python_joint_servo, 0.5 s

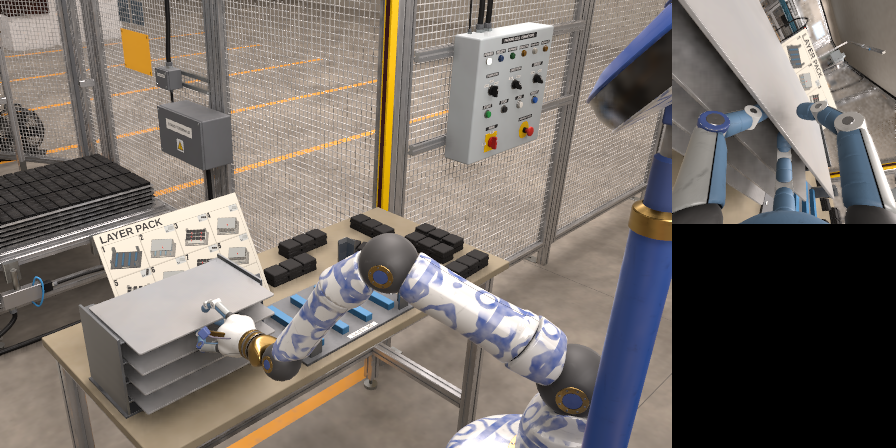R joints -28 58 -3 90 32 -54 46, 765 222 973, 99 1 -12, 7 -86 50, 33, tips 0 -25 146, 21 12 147, -21 12 147. Torso joints 554. Base. Camera -300 846 1773, 66 -62 -43, -68 -74 1
arm.servo_j([-0.485, 1.016, -0.050, 1.575, 0.554, -0.941, 0.797])
arm.gripper.move(0.033)
arm.move_thumb(0.000, -0.025, 0.146)
arm.move_index(0.021, 0.012, 0.147)
arm.move_middle(-0.021, 0.012, 0.147)
torso.move(0.554)
base.move(0.000, 0.000, 0.000)

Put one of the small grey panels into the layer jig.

arm.servo_j([-0.482, 1.016, -0.050, 1.574, 0.548, -0.939, 0.800])
arm.gripper.move(0.020)
arm.move_thumb(0.000, -0.021, 0.146)
arm.move_index(0.009, 0.005, 0.143)
arm.move_middle(-0.016, 0.009, 0.147)
